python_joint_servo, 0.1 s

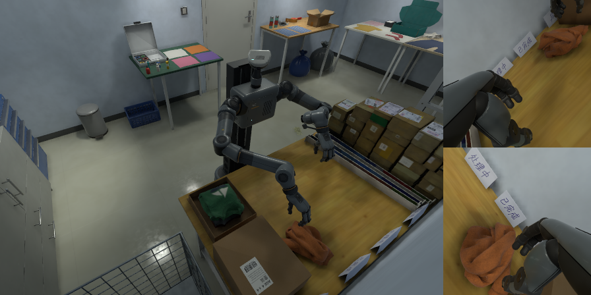R joints 64 57 -56 79 60 -57 21, 756 -278 160, 9 -15 -99, 96 27 5, 47, tips 17 15 123, 26 79 125, 6 79 124, -15 78 121. L joints 54 47 -42 121 46 -92 56, 571 67 213, 0 0 -100, -98 21 0, 47, tips 17 -15 123, 26 -78 125, 6 -79 124, -15 -79 121. Torso joints 550. Base. Camera 1048 -860 1103, -63 38 -68, 52 85 0
right.servo_j([1.113, 0.993, -0.979, 1.378, 1.039, -0.997, 0.358])
right.gripper.move(0.047)
right.move_thumb(0.017, 0.015, 0.123)
right.move_index(0.026, 0.079, 0.125)
right.move_middle(0.006, 0.079, 0.124)
right.move_ring(-0.015, 0.078, 0.121)
left.servo_j([0.945, 0.818, -0.736, 2.103, 0.806, -1.599, 0.972])
left.gripper.move(0.047)
left.move_thumb(0.017, -0.015, 0.123)
left.move_index(0.026, -0.078, 0.125)
left.move_middle(0.006, -0.079, 0.124)
left.move_ring(-0.015, -0.079, 0.121)
torso.move(0.550)
base.move(0.000, 0.000, 0.000)

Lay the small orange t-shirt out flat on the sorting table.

right.servo_j([1.096, 0.984, -1.011, 1.333, 0.990, -0.954, 0.387])
right.move_index(0.026, 0.078, 0.125)
right.move_ring(-0.016, 0.078, 0.121)
left.servo_j([0.944, 0.818, -0.738, 2.103, 0.804, -1.597, 0.973])
left.move_ring(-0.016, -0.079, 0.121)
torso.move(0.552)
